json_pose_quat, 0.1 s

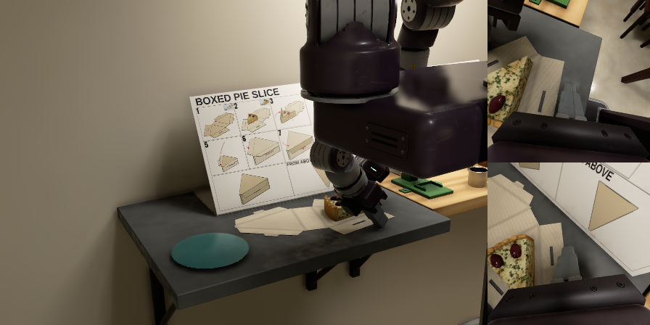R 492 -153 18, 43 44 -79, 77 -64 7, 0. L 320 -112 18, 1 -62 -79, -99 -9 6, 0. Base. Camera -523 660 522, 84 -44 -31, -48 -88 -5
{"right": {"position": [0.492, -0.153, 0.018], "rotation": [0.109, -0.851, -0.412, -0.308], "gripper": 0.000}, "left": {"position": [0.320, -0.112, 0.018], "rotation": [0.238, 0.704, -0.631, 0.222], "gripper": 0.000}, "base": [0.000, 0.000, 0.000]}

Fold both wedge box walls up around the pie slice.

{"right": {"position": [0.488, -0.151, 0.015], "rotation": [0.114, -0.852, -0.412, -0.304]}, "left": {"position": [0.320, -0.113, 0.015], "rotation": [0.236, 0.704, -0.632, 0.221]}}
